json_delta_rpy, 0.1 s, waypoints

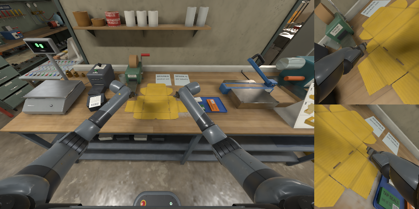R 694 -182 901, -14 -1 -99, 99 8 -14, 27, tips 58 103 74, 33 140 100, 6 153 102, -22 144 97. L 702 206 907, -13 1 -99, -99 8 13, 27, tips 58 -103 74, 33 -140 100, 6 -153 102, -22 -144 97. Base. Head 0 46. Camera 131 0 1481, 70 0 -72, 0 -100 0

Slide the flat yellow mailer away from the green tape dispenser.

{"right": {"position": {"x": 0.0, "y": -0.1, "z": -31.9}, "thumb": {"thumb_x": 0.1, "thumb_y": 0.0, "thumb_z": 0.0}, "index": {"index_x": 0.7, "index_y": 2.0, "index_z": -3.0}, "middle": {"middle_x": 0.0, "middle_y": 0.1, "middle_z": -0.1}, "ring": {"ring_x": 0.0, "ring_y": -0.5, "ring_z": 0.8}}, "left": {"position": {"x": -7.2, "y": -5.5, "z": -26.1}, "rotation": {"roll": 0.0, "pitch": -0.1, "yaw": -0.1}, "thumb": {"thumb_x": -0.3, "thumb_y": -0.4, "thumb_z": 0.9}, "index": {"index_x": 0.7, "index_y": -1.9, "index_z": -2.8}, "middle": {"middle_x": 0.0, "middle_y": -0.1, "middle_z": -0.1}, "ring": {"ring_x": 0.0, "ring_y": 0.6, "ring_z": 0.4}}}
